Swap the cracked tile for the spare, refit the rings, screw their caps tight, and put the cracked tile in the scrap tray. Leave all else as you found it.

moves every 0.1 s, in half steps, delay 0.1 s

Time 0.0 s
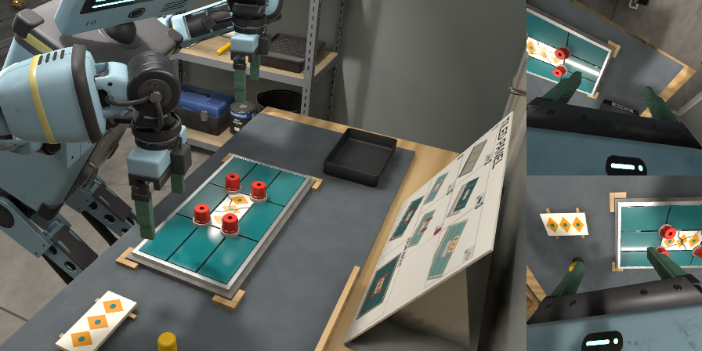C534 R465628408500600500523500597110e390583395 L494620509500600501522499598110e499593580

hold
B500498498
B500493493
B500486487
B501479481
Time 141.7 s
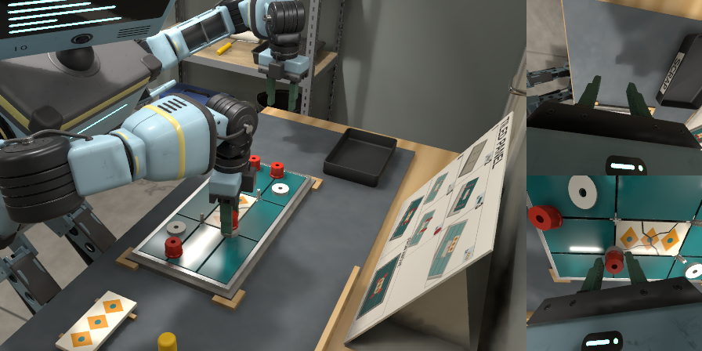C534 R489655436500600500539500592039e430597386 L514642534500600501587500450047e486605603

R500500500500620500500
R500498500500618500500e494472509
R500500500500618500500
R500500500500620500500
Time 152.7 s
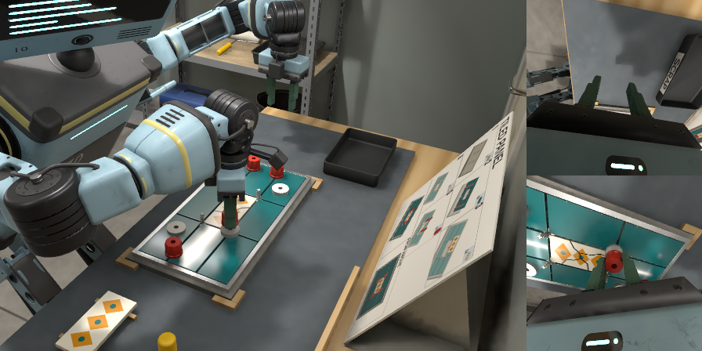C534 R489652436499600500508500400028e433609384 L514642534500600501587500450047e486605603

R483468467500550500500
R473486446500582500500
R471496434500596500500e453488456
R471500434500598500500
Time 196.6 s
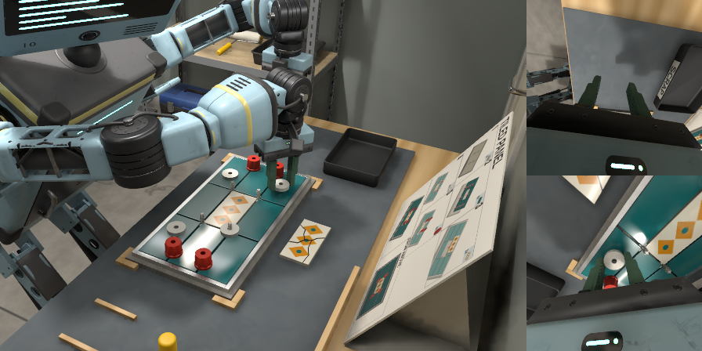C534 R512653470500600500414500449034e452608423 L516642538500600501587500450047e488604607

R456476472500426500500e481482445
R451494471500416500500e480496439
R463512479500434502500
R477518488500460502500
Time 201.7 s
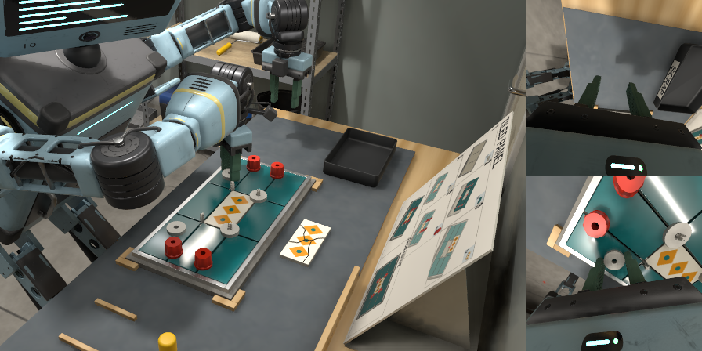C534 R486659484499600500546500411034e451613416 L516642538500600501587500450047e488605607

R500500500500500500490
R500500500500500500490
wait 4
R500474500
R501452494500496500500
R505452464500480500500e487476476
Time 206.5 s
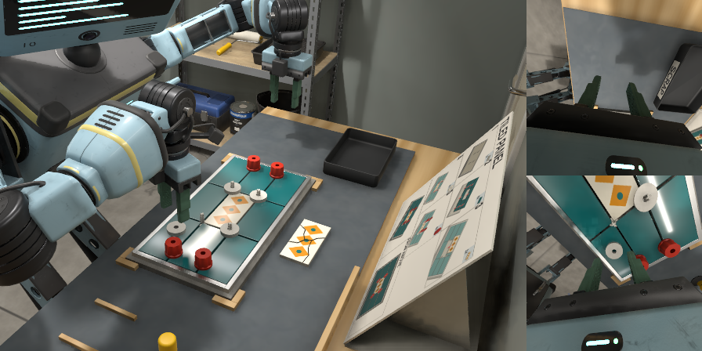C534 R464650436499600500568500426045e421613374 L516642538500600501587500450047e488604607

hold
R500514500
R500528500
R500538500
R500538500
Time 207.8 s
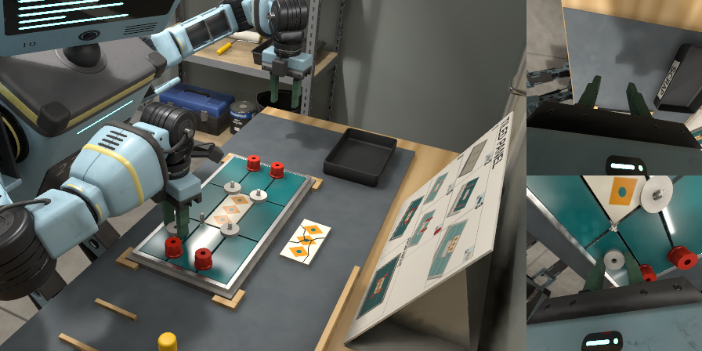C534 R464659436500600500568500427033e421619373 L516642538500600501587500450047e488604607

hold
hold
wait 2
R500474500e500482502
R505452503e505468507
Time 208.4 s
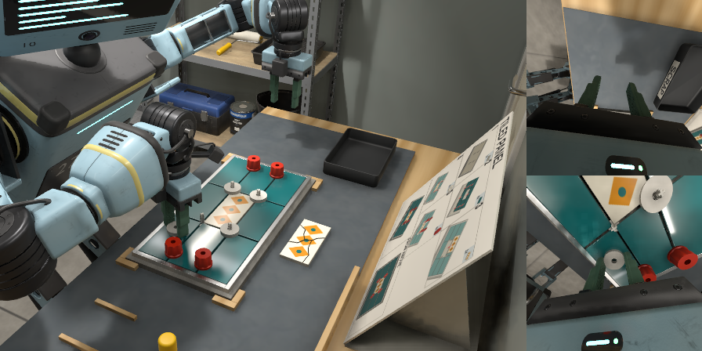C534 R464657436500600500568500427033e421617373 L516642538500600501587500450047e488604607

R532454518e527470523
R558470533e549480541
R558492533e547490542
R539512523
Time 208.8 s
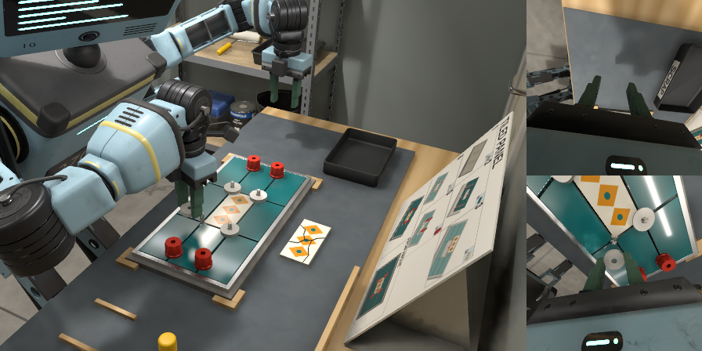C534 R473651441499600500568500427033e428612381 L516642538500600501587500450047e488605607

R518514509
hold
hold
hold
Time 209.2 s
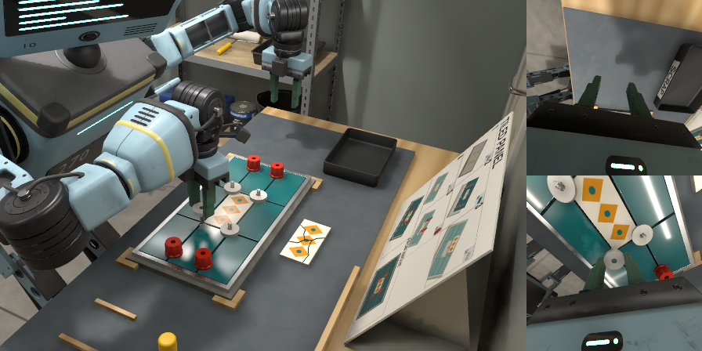C534 R475652442500600500568500427033e430613382 L516642538500600501587500450047e488605607

hold
R500506500
R500514502
R500520502
R500522500
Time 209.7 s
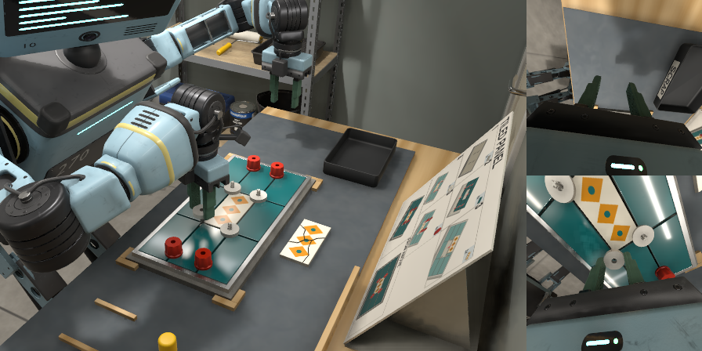C534 R475655443500600500568500427033e430615382 L516642538500600501587500450047e488605607

R500524500
R500526500
R498516500
hold
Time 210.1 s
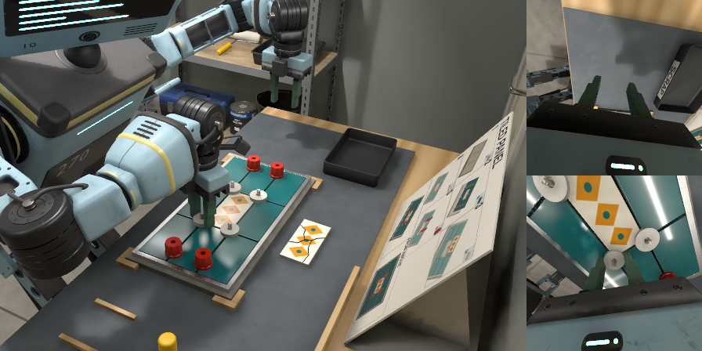C534 R475659443500600500568500427033e430617381 L516642538500600501587500450047e488605607

R500502500
hold
R500502500500500500515
R500502500500500500512
hold
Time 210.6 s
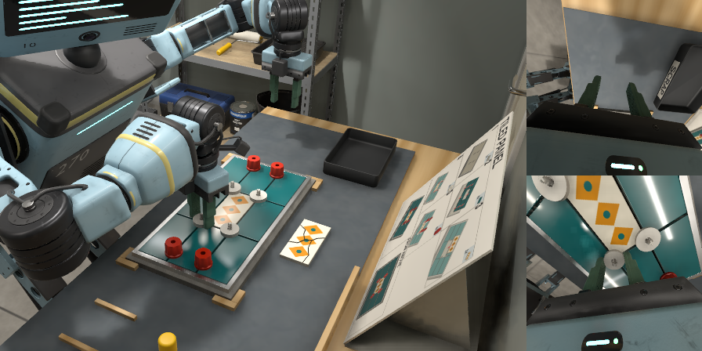C534 R475660443500600500568500427046e430618381 L516642538500600501587500450047e488605607

hold
R500496500
R502482500
R500464498
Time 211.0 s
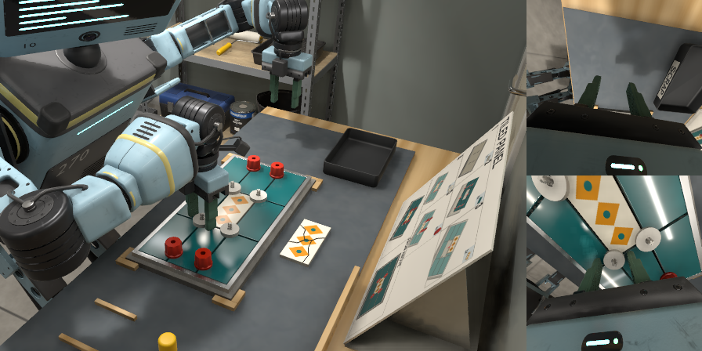C534 R475658443500600500568500427045e430617381 L516642538500600501587500450047e488605607

R496448493
R492442481500504500497e488464492
R479462457500510500500
R468488433500514500500
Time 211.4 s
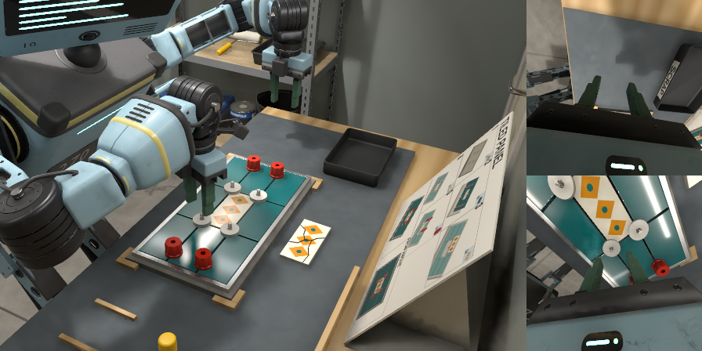C534 R473648438500600500565500424042e426611379 L516642538500600501587500450047e488604607

R464502421500516500500
R465502425500514500500
R472502442500512502500e451500467
R482502463500508502500
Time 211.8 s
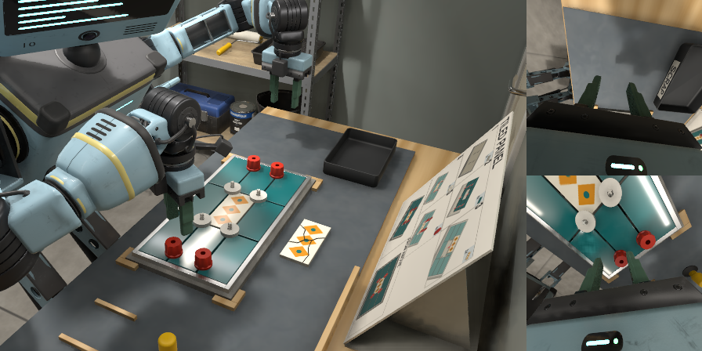C534 R466648423500600500557500418042e414613369 L516642538500600501587500450047e488604607

R492500481
hold
hold
hold
hold
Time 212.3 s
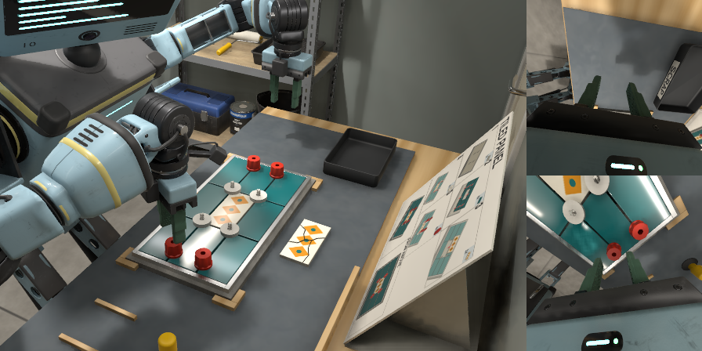C534 R465648420500600500556501417042e412613368 L516642538500600501587500450047e488604607

R500516500
R498532500
R498542500
R500542500
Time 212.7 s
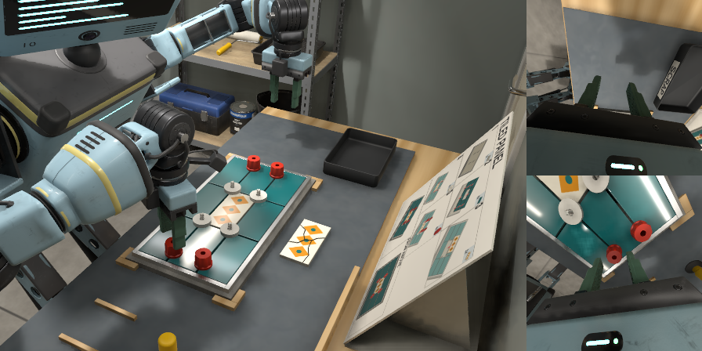C534 R465655420499600500556501417042e411616368 L516642538500600501587500450047e488604607

R500532500
R500520500
R500510500
hold
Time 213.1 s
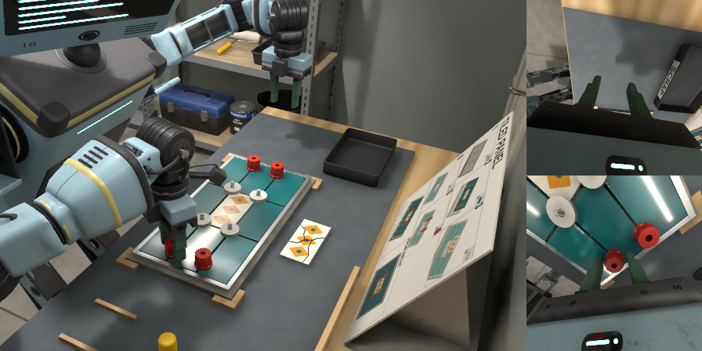C534 R465659420499600500556501417042e411619367 L516642538500600501587500450047e488604607

hold
R500500500500500500460
R500500500500500500460
R500500500500500500467
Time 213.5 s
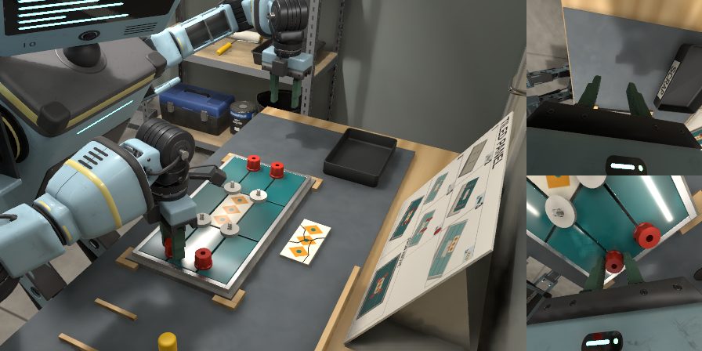C534 R465659420499600500556501417030e411619367 L516642538500600501587500450047e488604607

hold
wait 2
R500480500
R503460504
R507446513498498500500
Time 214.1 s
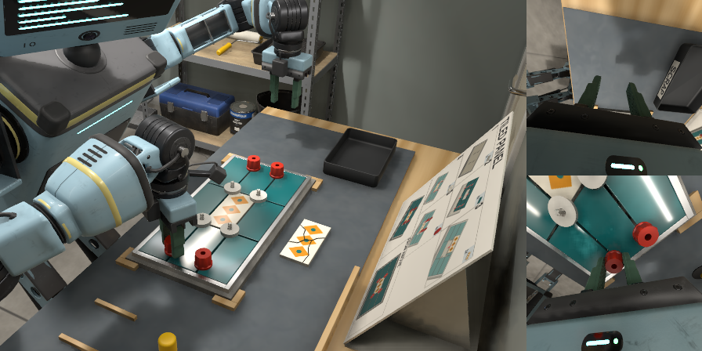C534 R465653421499600500556501417029e411617368 L516642538500600501587500450047e488604607

R512448528498494500500e531464520
R525466552500490500500e547472532
R535488575500486500500e564484546
R539502582500484500500e567494550
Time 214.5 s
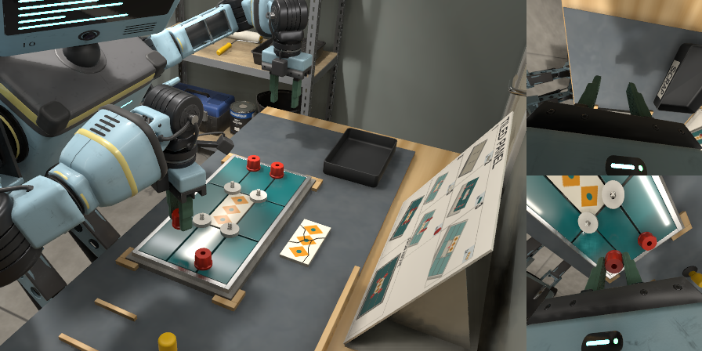C534 R471648433499600499563500422029e421612375 L516642538500600501587500450047e488604607

R537508576500484500500e559498550
R524518550502488500500
R511528522
R503520505
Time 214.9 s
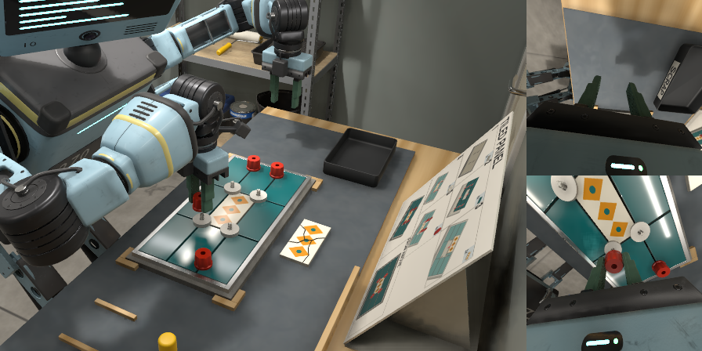C534 R475651442499600500568500427029e430613382 L516642538500600501587500450047e488604607

R500508502
hold
R500500500
hold
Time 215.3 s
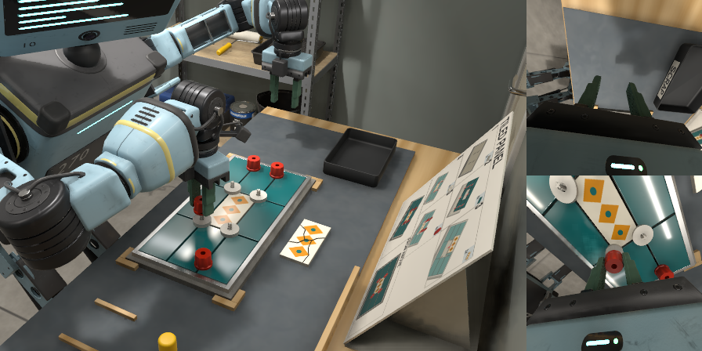C534 R475652443499600500568501427029e430613382 L516642538500600501587500450047e488604607

hold
hold
R500504500
R500510498
R500512498
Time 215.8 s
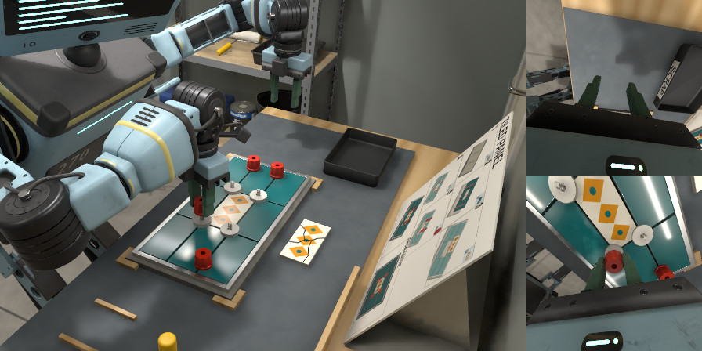C534 R475653442499600500568500427029e430614382 L516642538500600501587500450047e488604607

R500510500
R500508500
hold
hold
R500504500500548500500
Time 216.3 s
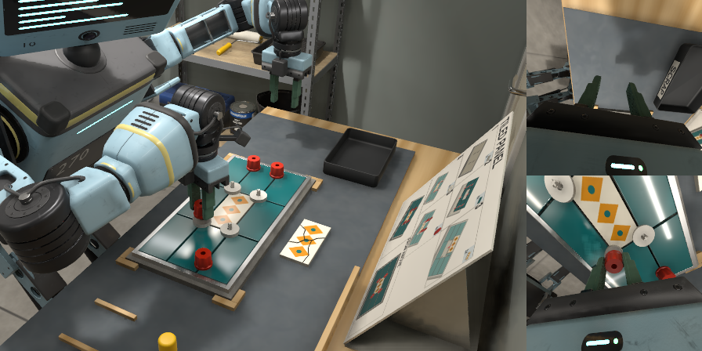C534 R475654442500600500568500427029e430615382 L516642538500600501587500450047e488604607

R500504500500598500500e495488497
R500504500500618500500
R500504500500620500500
R500504500500620500500e500488500
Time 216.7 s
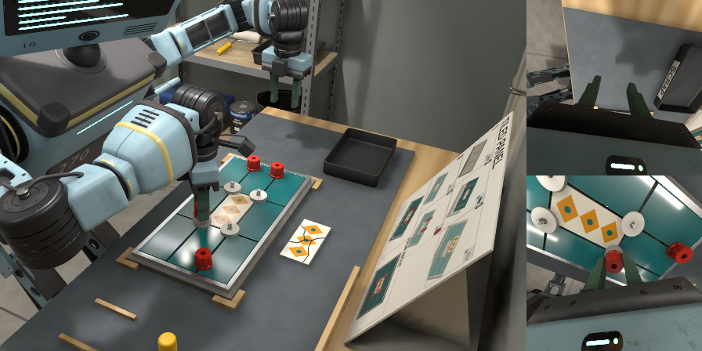C534 R475654442500600500507500400029e429612382 L516642538500600501587500450047e488605607

R500504500500620500500
R500504500500620500500e496482501
R500504498500622500500
R500504498500620500500
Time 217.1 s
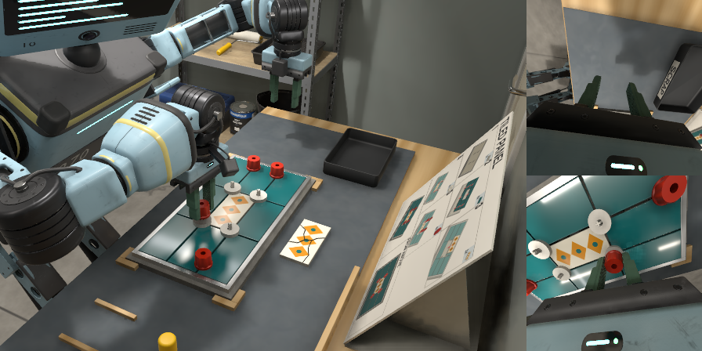C534 R475654443500600500427500432029e429609382 L516642538500600501587500450047e488605607

R500504498500620500500e496488499
R500504498500620500500
R500504498500620500500e496484501
R500504498500618500500
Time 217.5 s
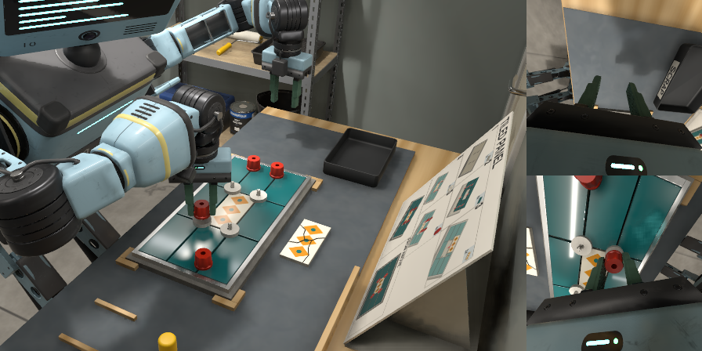C534 R475654443500600500401500514029e428606382 L516642538500600501587500450047e488604607

R500504498500620500500e494480501
R500504498500620500500
R500504498500620500500e494484499
R500504498500620500500
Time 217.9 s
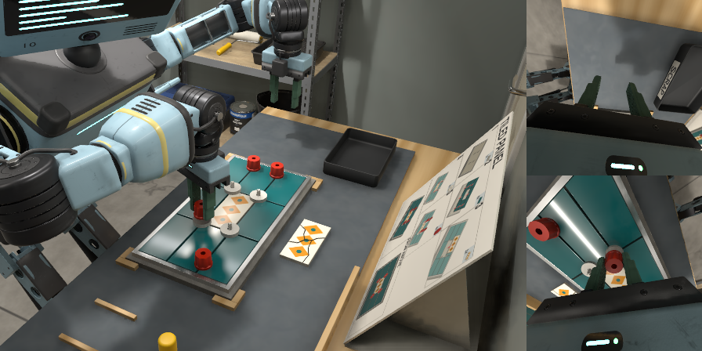C534 R475655442499600500458500591029e427602382 L516642538500600501587500450047e488604607

R500504500500620500500e495478503
R498504500500618500500
R498504500500618500500
R498504500500618500500e493476504
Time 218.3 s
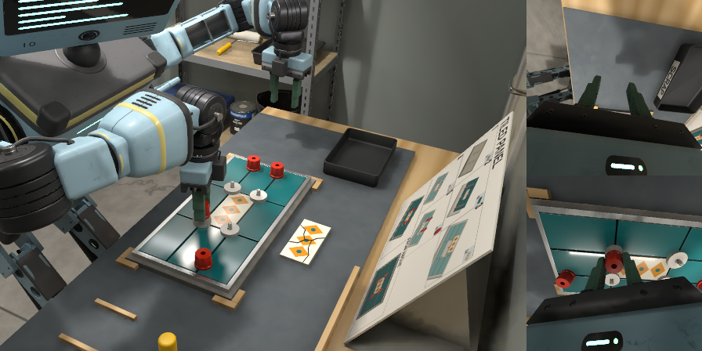C534 R475655442499600500533500594029e426598383 L516642538500600501587500450047e488604607

R498504500500620500500
R500504500500620500500
R500504500500620500500e493474507
R500504500500618500500
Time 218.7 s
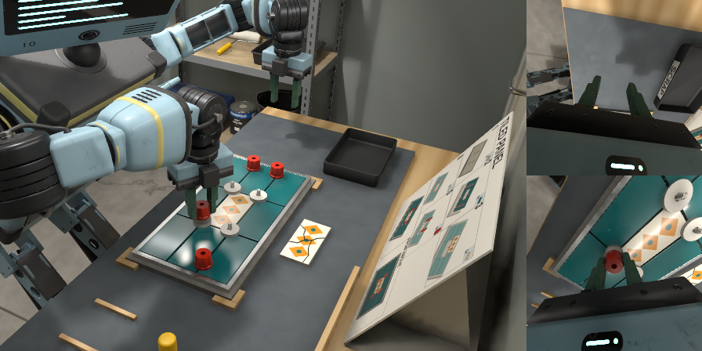C534 R475655442499600500594501534029e425593384 L516642538500600501587500450047e488604607

R500504500500610500500
R500504500500570500500
R500504500500526500500
hold
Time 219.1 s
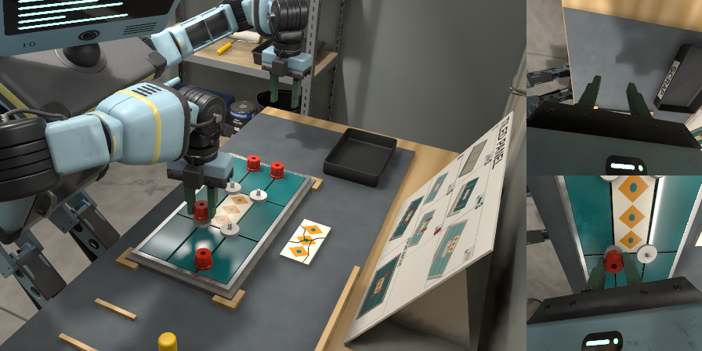C534 R475655442499600500596501471029e424590385 L516642538500600501587500450047e488604607

hold
R500504500500498500515
R500504500500498500509
hold
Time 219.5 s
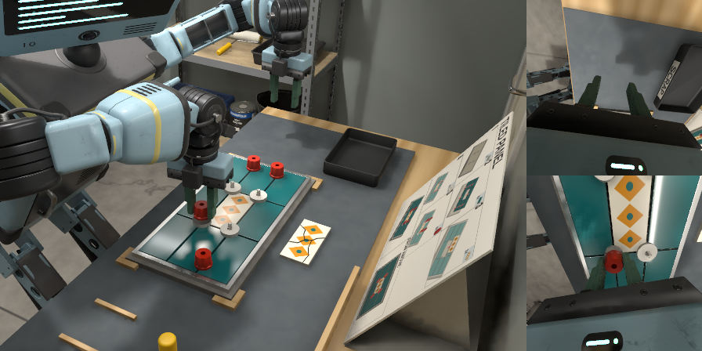C534 R475655442499600500595501470043e424590385 L516642538500600501587500450047e488604607

hold
R500498500500492500500
R500498500500450500500e502506498
R500500500500406500500
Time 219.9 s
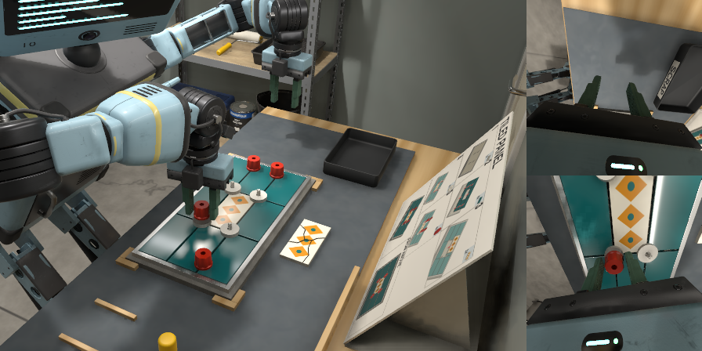C534 R475655442499600500597501477038e424591385 L516642538500600501587500450047e488604607

R500500500500384500500
R500500500500380500500e505522493
R500500500500380500500
R500500500500380500500
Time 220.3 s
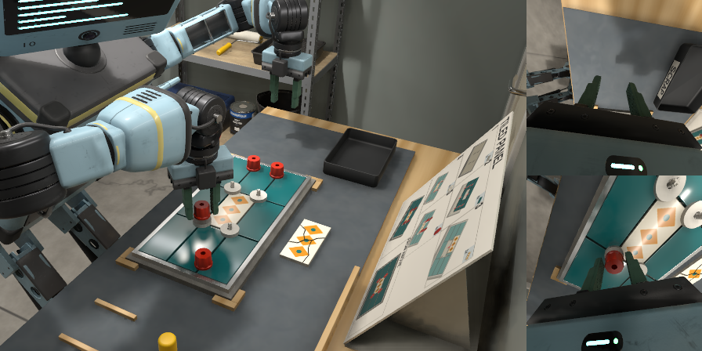C534 R475655442500600500581500558038e426596383 L516642538500600501587500450047e488604607

R500500500500380500500e505522495
R500500500500380500500
R500500500500380500500e504516497
R500500500500380500500
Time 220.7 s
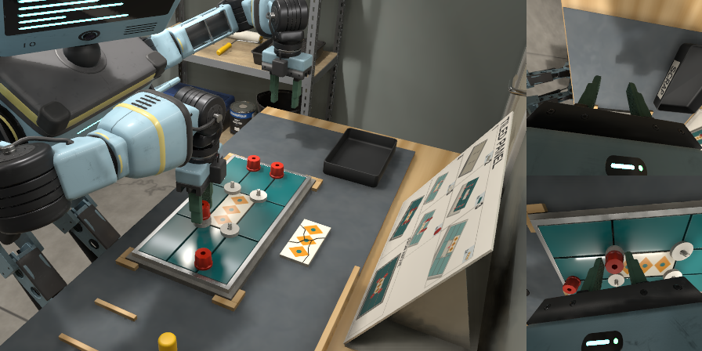C534 R475655442499600500505500600038e427600382 L516642538500600501587500450047e488605607

R500500500500380500500
R500500500500380500500e504516497
R500500500500380498500
R500500500500380498500
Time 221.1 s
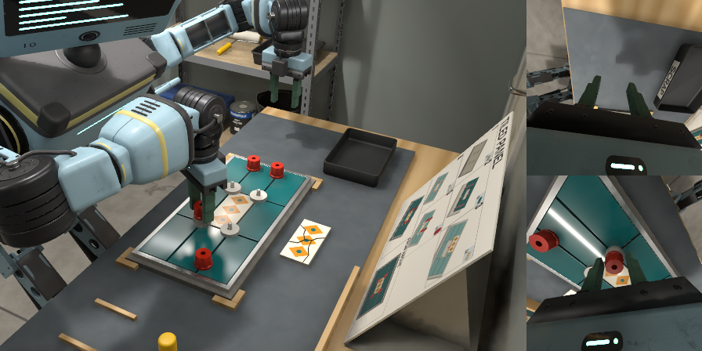C534 R475655442500600500425500566038e427604382 L516642538500600501587500450047e488604607

R500500500498380500500e506518501
R500500500498380500500
R500500502500380500500e502512498
R500500500500380500500
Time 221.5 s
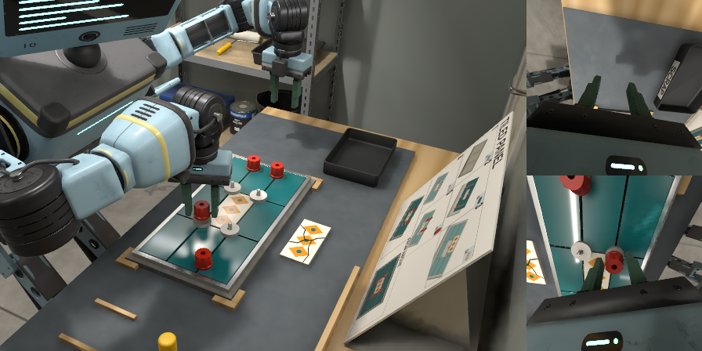C534 R475655442500600500401500483038e428608382 L516642538500600501587500450047e488604607

R500498500500380500500
R500500500500380500500e505510503
R500500500500378500500
R500500500500378500500
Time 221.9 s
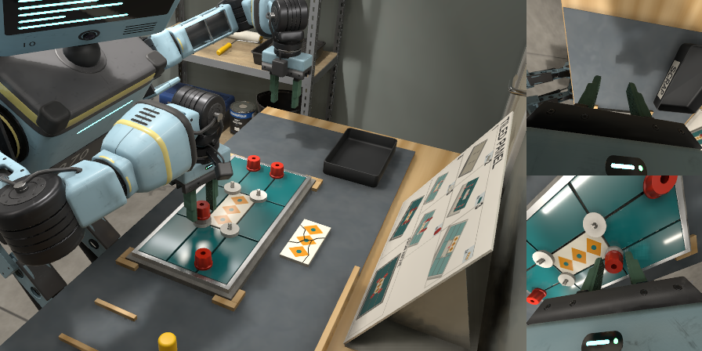C534 R475655442499600500452500412038e429611382 L516642538500600501587500450047e488605607

R500500500500380500500e505510503
R500500500500388500461
R500500500500430498500
R500500500500474500500
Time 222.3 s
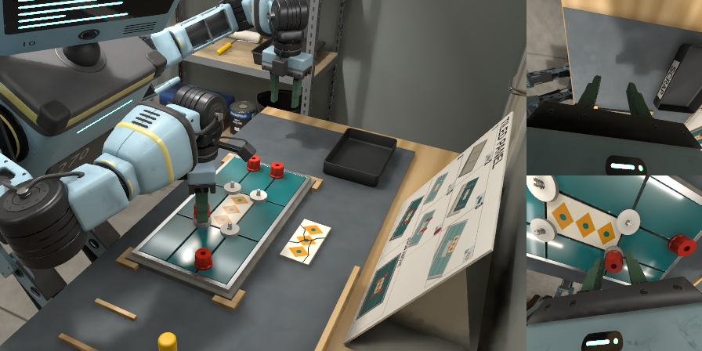C534 R475655442499600500533500405032e430614382 L516642538500600501587500450047e488604607

R500500500500496500500
R500500500500508500500e498490498
R500500500500550500500e492466500
R500500500500596500500
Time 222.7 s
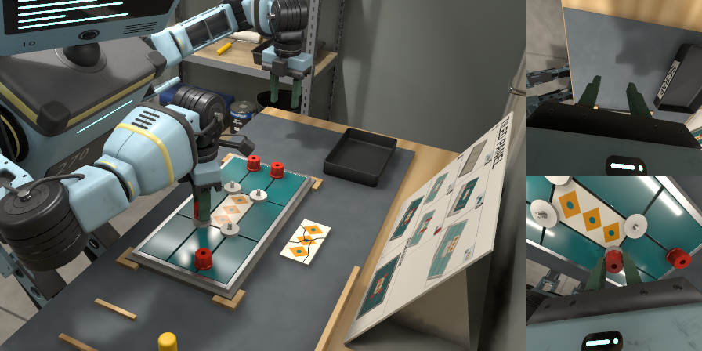C534 R475655442500600500522500403029e429611382 L516642538500600501587500450047e488605607

R500500500500616500500e494478499
R500500500500620500500
R500500500500620500500e496478503
R500500500500620500500
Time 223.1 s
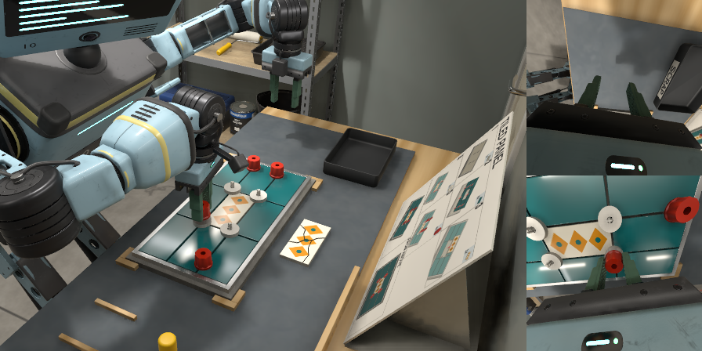C534 R475655443500600500448500414029e428606382 L516642538500600501587500450047e488605607

R500500500500620500500
R500500500500620500500e496482503
R500500500500616500500
R500500498500612500500
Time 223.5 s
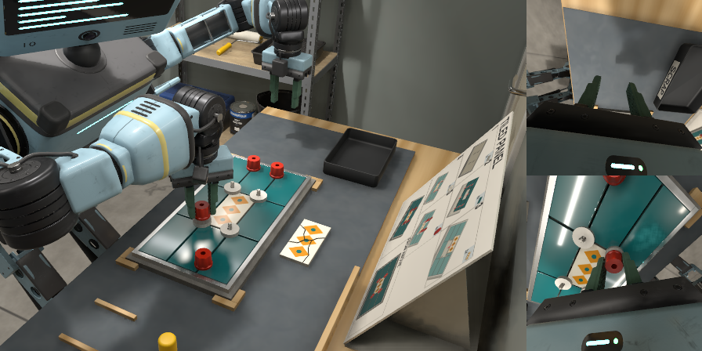C534 R475655443500600500401500486029e427603382 L516642538500600501587500450047e488604607

R500500498500612500500
R500500500500618500500
R500500500500620500500
R500500500500620500500e495478503
